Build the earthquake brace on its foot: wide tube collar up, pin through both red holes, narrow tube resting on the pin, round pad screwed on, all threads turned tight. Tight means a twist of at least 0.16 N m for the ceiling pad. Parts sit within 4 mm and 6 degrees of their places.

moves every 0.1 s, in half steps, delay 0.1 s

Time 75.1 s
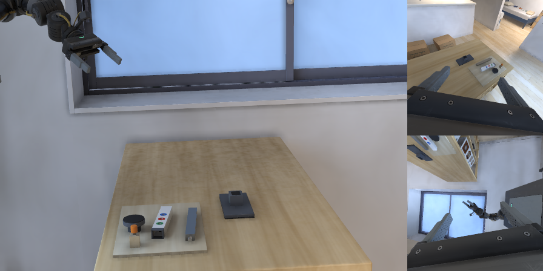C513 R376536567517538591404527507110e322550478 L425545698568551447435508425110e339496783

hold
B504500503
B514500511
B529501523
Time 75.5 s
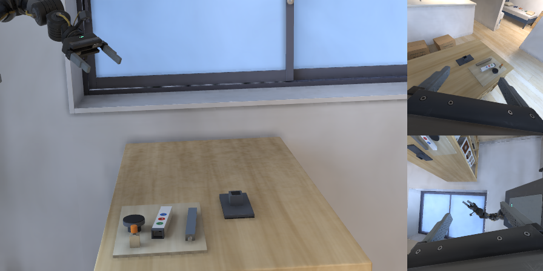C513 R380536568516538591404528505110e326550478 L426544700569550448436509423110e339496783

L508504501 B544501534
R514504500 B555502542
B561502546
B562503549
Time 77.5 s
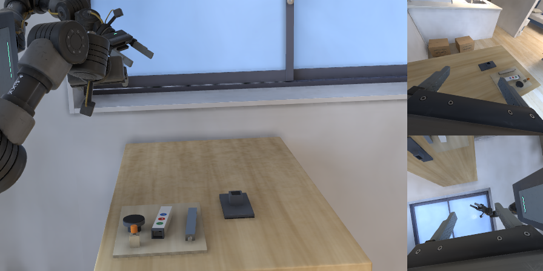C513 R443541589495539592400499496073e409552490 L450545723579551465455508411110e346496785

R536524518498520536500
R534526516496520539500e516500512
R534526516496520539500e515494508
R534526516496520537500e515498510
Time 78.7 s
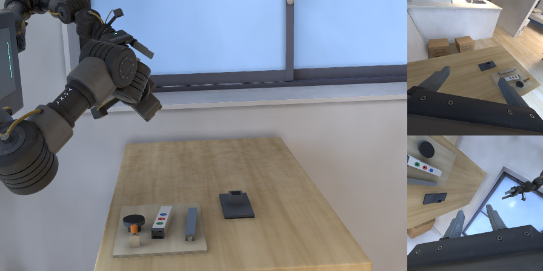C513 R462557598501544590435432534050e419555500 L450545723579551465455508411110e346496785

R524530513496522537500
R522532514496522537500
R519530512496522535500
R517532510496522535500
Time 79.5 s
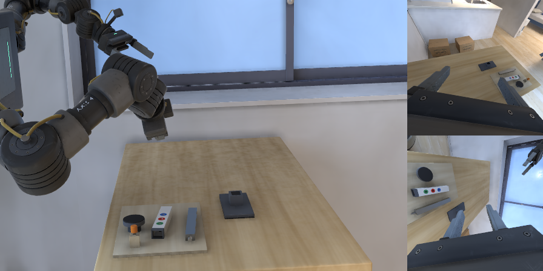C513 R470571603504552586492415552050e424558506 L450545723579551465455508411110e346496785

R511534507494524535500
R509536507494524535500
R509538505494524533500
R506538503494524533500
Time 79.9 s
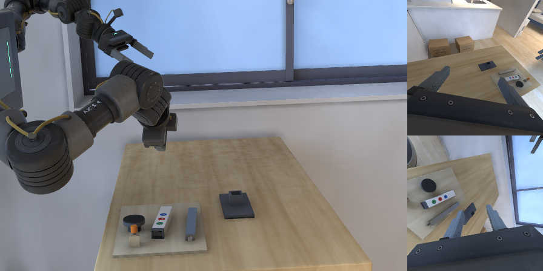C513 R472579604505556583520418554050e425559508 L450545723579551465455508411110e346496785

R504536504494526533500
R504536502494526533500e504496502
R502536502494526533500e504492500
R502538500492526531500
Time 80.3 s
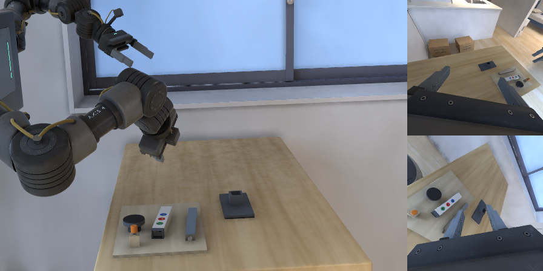C513 R472586605506561579547429551050e426560509 L450544723579551465455508411110e346496785

R500538500492528531500
R498538498494528531500
R498538496494528531500
R495538494494528531500
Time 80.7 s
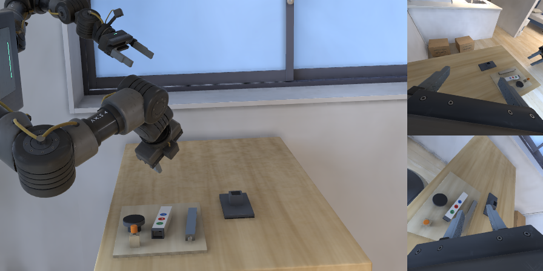C513 R472593604507566575570443543050e426562511 L450545723579551465455508411110e346496785

R493538495491528529500e500502500
R493540493491530529500e500494496
R493538491491530529500e500496496
R489540489491530529500
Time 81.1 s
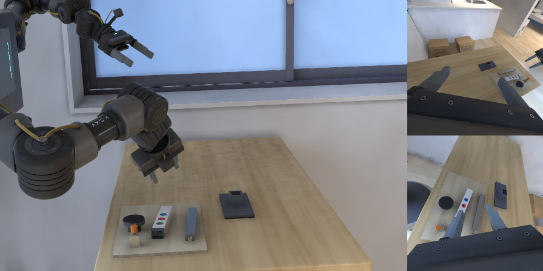C513 R471601603508572569588462530050e425562511 L450545723579551465455508411110e346496785

R487540489491530527500
R487540489491530527500
R486540487491530527500
R484540486489530527500e498504500
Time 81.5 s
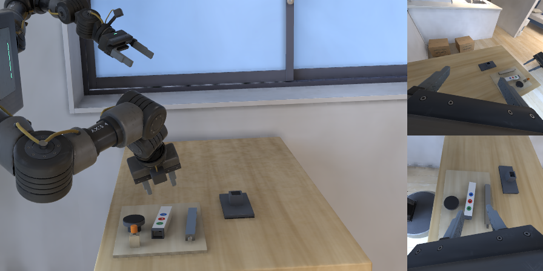C513 R468609601507577563597481512050e425564511 L450545723579551465455508411110e346496785

R482542486489530525500e500494496
R483548490489530523500e500498500
R485554496490528521500
R491556505494520517500
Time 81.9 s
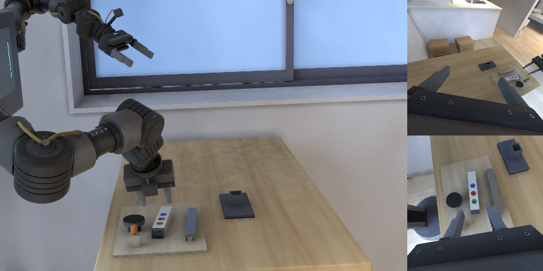C513 R465618599507582557600496495050e424565512 L450544723579551465455508411110e346496785

R495550513497510510500
R499534510498504504500
hold
hold
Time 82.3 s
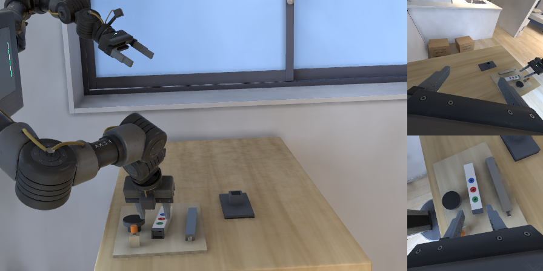C513 R465625601505583555600500490050e424569515 L450545723579551465455508411110e346496785

hold
hold
R500500500
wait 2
R501512506
R503528512
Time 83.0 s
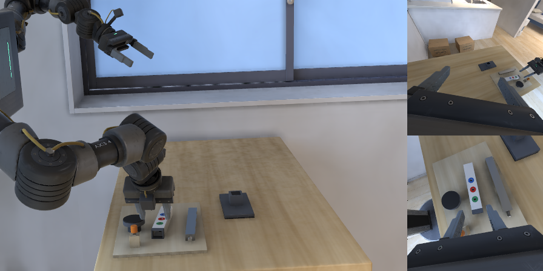C513 R465625601506583555600500490050e424569515 L450545723579551465455508411110e346496785

R504544520498500500500
R507548521
R505544522
R504534516
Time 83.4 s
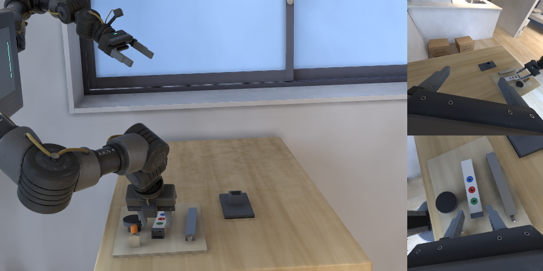C513 R466634605505584554600500490050e424573520 L450545723579551465455508411110e346496785

R499520510
hold
hold
R500498500500500500460
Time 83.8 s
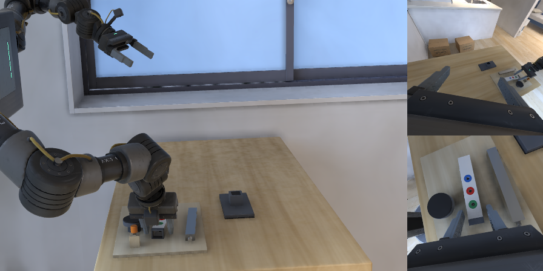C513 R466637606505584554600500490050e424575521 L450545723579551465455508411110e346496785

R500500500500500500460
R500500500500500500460
R500500500500500500468
hold
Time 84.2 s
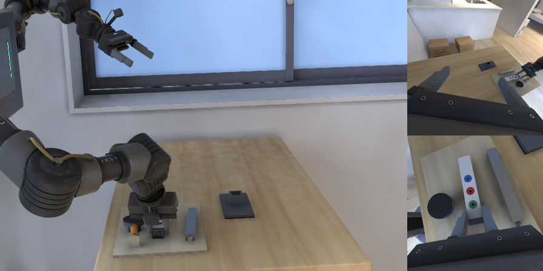C513 R466637606505584554600500490029e424575521 L450545723579551465455508411110e346496785

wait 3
R500478500
R504456500500498498500
R517444506497494492500
R528452513494486485500
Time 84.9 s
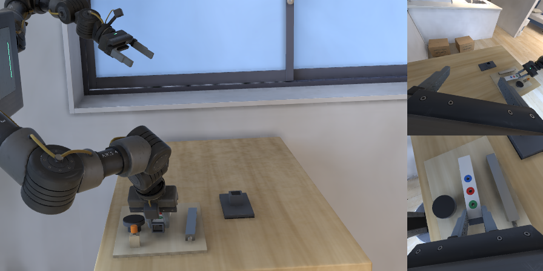C513 R467630606506584554600498492029e426572521 L450544723579551465455508411110e346496785

R543460521489480477500
R551468524487476471500
R556472528486476469500
R556472528486476469500
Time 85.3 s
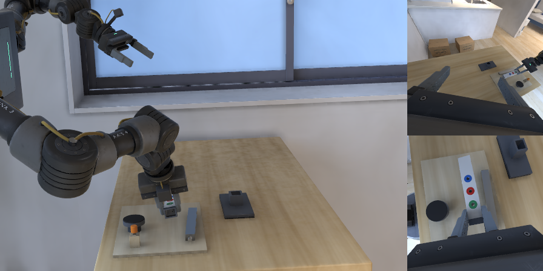C513 R476623611514587548598480508029e434566527 L450545723579551465455508411110e346496785

R556470528484474470500
R554468530484474470500
R554466532484474470500
R552466530485476472500
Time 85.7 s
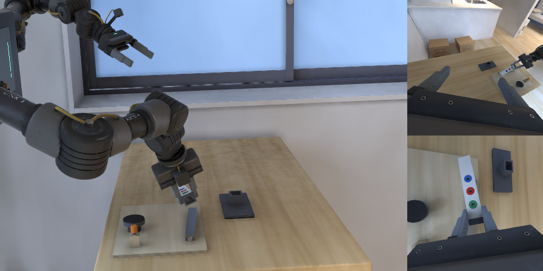C513 R488617618525588541587461530029e440559535 L450545723579551465455508411110e346496785

R550466530483474472500
R548468531481474472500
R546468531481476472500
R546466531481476472500
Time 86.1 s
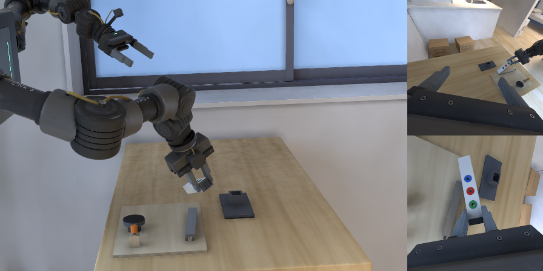C513 R497611623533587536574452548029e445552544 L450545723579551465455508411110e346496785

R544466531481476472500
R542468531479476472500
R538468534479476472500
R538466534477476472500
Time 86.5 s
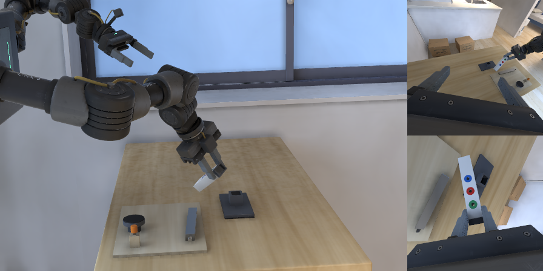C513 R505605630544585530554448566029e449546553 L450545723579551465455508411110e346496785

R536466532477476474500
R534466534477476474500
R532466535477476474500
R530468535475478475500
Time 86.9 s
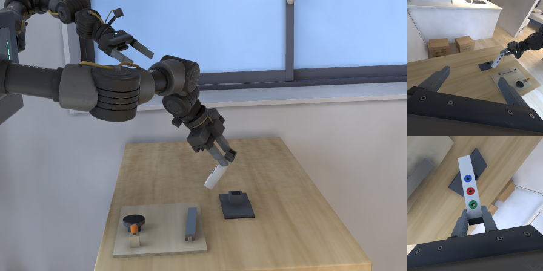C513 R513598637555580524531454583029e451539562 L450545723579551465455508411110e346496785

R528470533473478475500
R526470535473478475500
R524470535473478477500
R522472534473478477500
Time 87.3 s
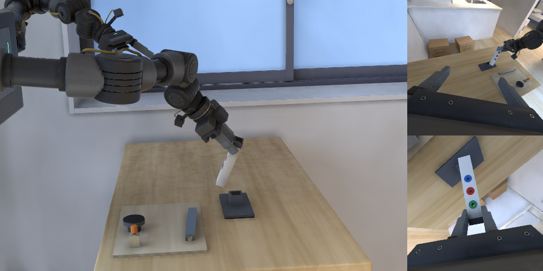C513 R518593643564575519513466593029e452533572 L450545723579551465455508411110e346496785

R520478532473480477500
R517488526475482479500
R512506521482488486500
R507522511489492491500
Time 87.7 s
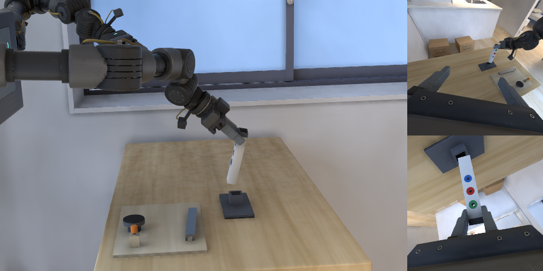C513 R522591649572568515498481598029e451530580 L450545723579551465455508411110e346496785

R502522504
hold
hold
hold
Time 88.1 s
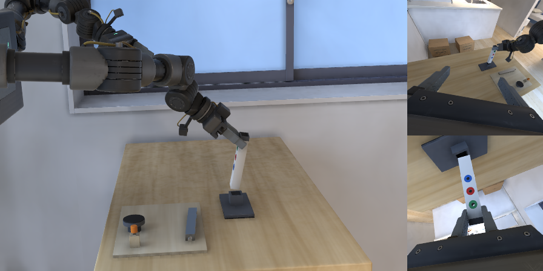C513 R522594649573567515496483598029e450531581 L450545723579551465455508411110e346496785

hold
hold
R500510500
R500520500502500498500
R498522500
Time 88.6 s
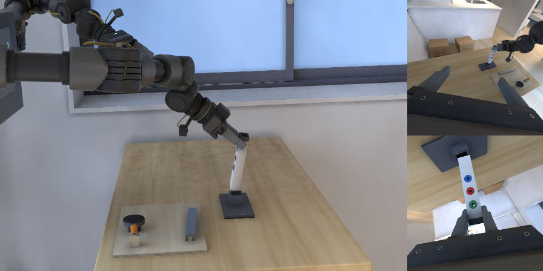C513 R522595650573567515496483598029e450533581 L450545723579551465455508411110e346496785

R500518498
R506508495
R509502493498500500500
R500498498493500493500
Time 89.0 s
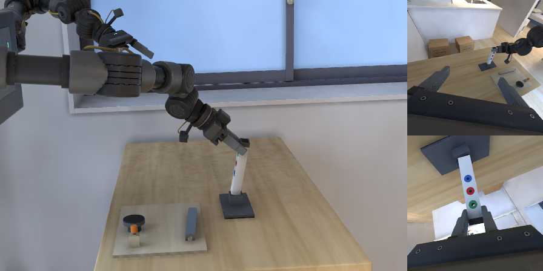C513 R523598649573567515496483598029e450534581 L450545723579551465455508411110e346496785

R487496510486500483500e493494529
R478500519481500476500
R476502521479500476500
R480506518484500482500
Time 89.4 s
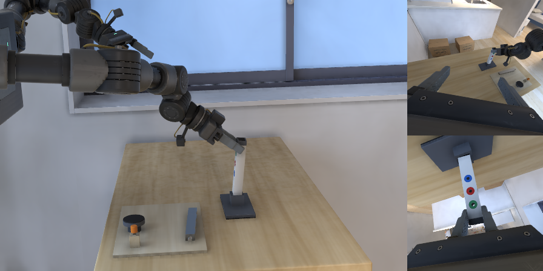C513 R519598652582557507494496600029e449534587 L450545723579551465455508411110e346496785

R483506514489500489500
R489506509495502494500
R491506507
R494506505
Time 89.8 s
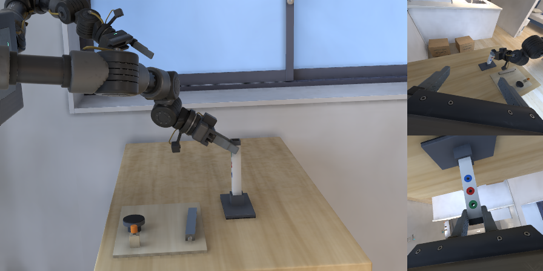C513 R517599654585553504495500600029e447536592 L450545723579551465455508411110e346496785

R496504502
hold
hold
hold
R498514502503498506500
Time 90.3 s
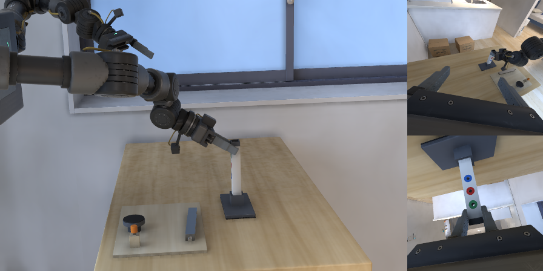C513 R517599654585553504495500600029e447536592 L450545723579551465455508411110e346496785

R500528500
R500532500503498506500
R500524500502498504518
R500512500
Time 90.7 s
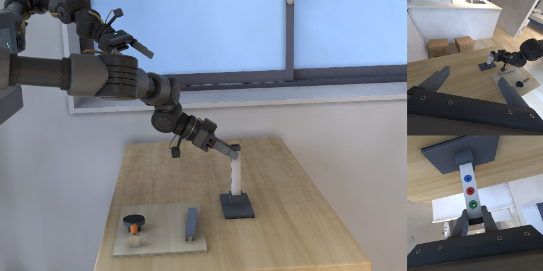C513 R517604654583555506494499600029e447538592 L450545723579551465455508411110e346496785

hold
hold
hold
R500500500
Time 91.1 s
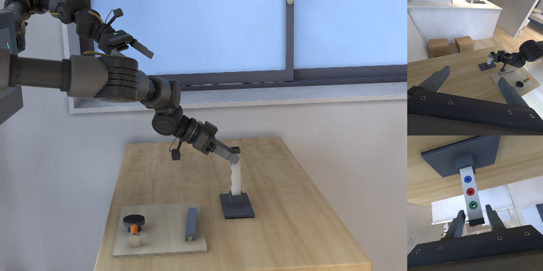C513 R517605654583556506493498600047e447539591 L450545723579551465455508411110e346496785

hold
hold
R480492498
R459484495500500500489
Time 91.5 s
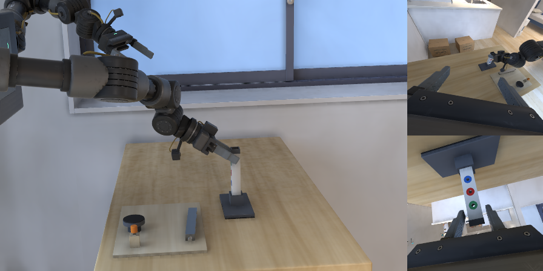C513 R517605654583556506493498600047e447539591 L450545723579551465455508411110e346496785

R447478490
R447480480498498504500
R451492459497492510500
R458506434496488517500
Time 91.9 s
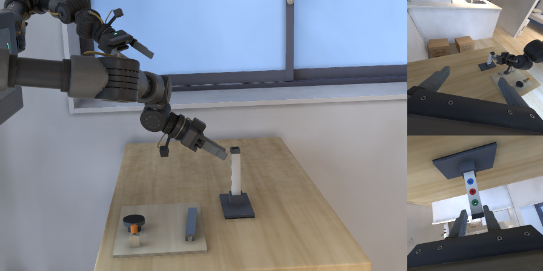C513 R506601650581558508491499600036e449538584 L450545723579551465455508411110e346496785

R454516413494486521500
R443516404494486521500
R429514406494486519500e505492401
R423514410496488519500e499490407
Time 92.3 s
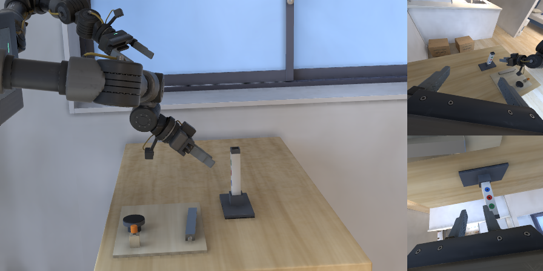C513 R497604635573567513482500598036e451537564 L450545723578551465455508411110e346496785

R419512413496488517500e494488414
R418512415496490517500e495470426
R414512415496490515500e497450438
R412512416496492515500e496446446
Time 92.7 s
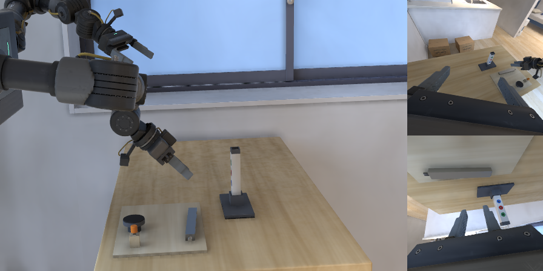C513 R479606616563575517474500596036e451531549 L450545723579551465455508411110e346496785

R410510420495492513500e493452455
R408508422495492513500e491460457
R406510422495492513500e489474457
R408512422497494512500e486490451
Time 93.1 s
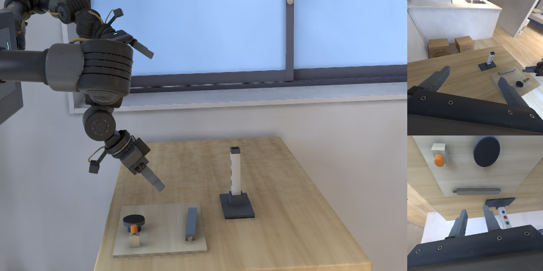C513 R461608601556581519468500595036e449524540 L450545723579551465455508411110e346496785

R417520429497494510500
R431528440497494510500
R457538461
R486540482498498504500
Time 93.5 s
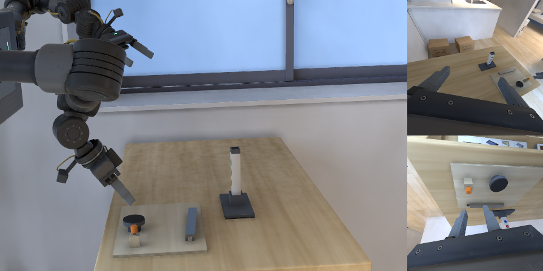C513 R448612590551584519465500594036e445528529 L450544723579551465455508411110e346496785

R502530496
hold
hold
hold
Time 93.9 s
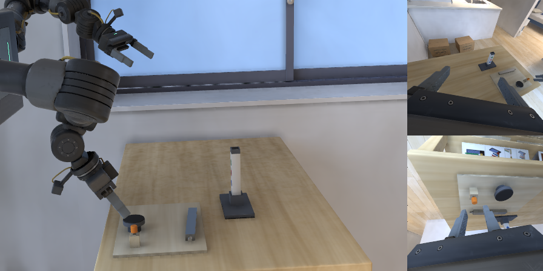C513 R448617589550584519464500593036e444533526 L450545723579551465455508411110e346496785

hold
R500500498
hold
hold
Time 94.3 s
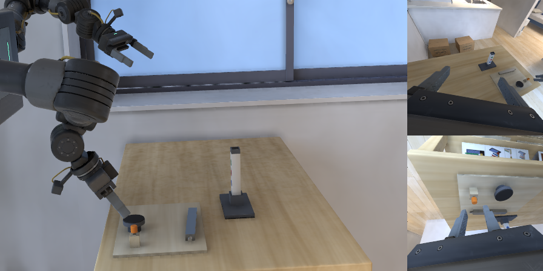C513 R448617589550584519464500593036e443533526 L450545723579551465455508411110e346496785

hold
R506512501
R512526503
R519542506
R521548506500498500500
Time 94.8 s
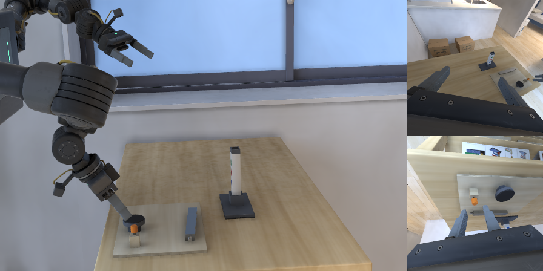C513 R449620589550585519464500593036e441539523 L450545723579551465455508411110e346496785

R519546506
R515534504
R509518505
hold
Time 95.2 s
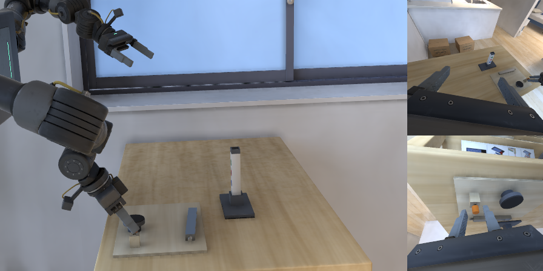C513 R453629590549585519464500593036e437547519 L450544723579551465455508411110e346496785

hold
R500500500500500500464
hold
hold
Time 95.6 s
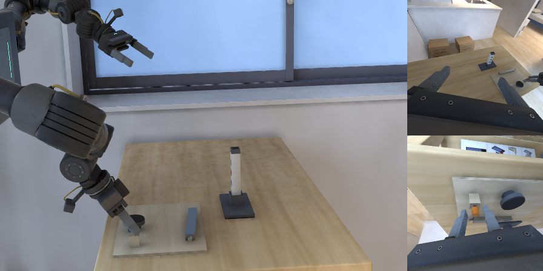C513 R453629591550585519463500593029e437547518 L450545723579551465455508411110e346496785

hold
hold
hold
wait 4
R500476500 L514518502496500502460
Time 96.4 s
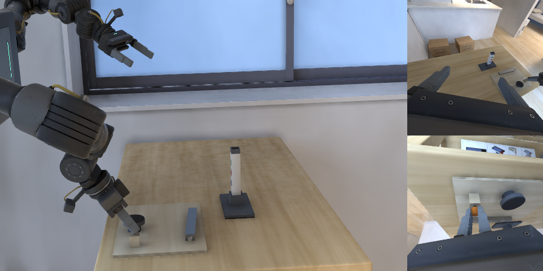C513 R453629591550585519463500593014e437547518 L450545723579551465455508411110e346496785

R500452500 L531536506491498505460
R500432502e533426528 L551564508487498508460
R500430504500502502500e532418533 L563580509485500510460
R503444510504506504500e523436526 L567588502483500510460
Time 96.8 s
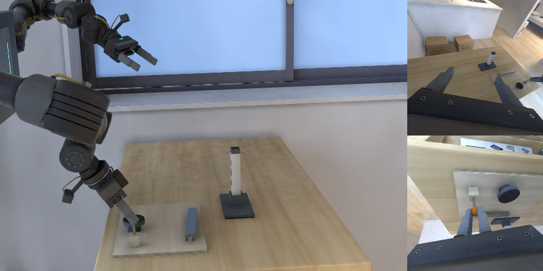C513 R453617591550584520464499593014e442535522 L459555724576552461455499411071e356513789

R502464516511510505500 L566586494485500510460e569696490
R503484526517518508500 L564586482487502512460e573668473
R506496534523524509500 L565586472491506511471
R507506541525528511500 L564592460493508513500
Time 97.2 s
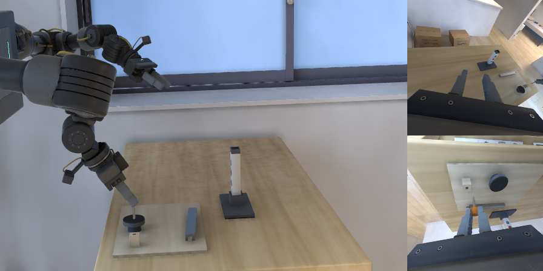C513 R453612595548585522472491596014e444531525 L470570723572553455454488412021e370547785

R507508545530528513500 L563596452495510513500
R507506545530528513500 L558592443497512512500
R507506541530530513500 L553590435499514512500
R507504541530530513500 L550584430503516512500
